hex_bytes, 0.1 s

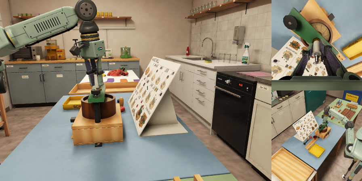R -147 135 691, 8 99 11, -79 -1 61, 20. Base. Camera 337, 0 25 97, 100 1 0

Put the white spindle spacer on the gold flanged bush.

800802807800800800E0D800800800
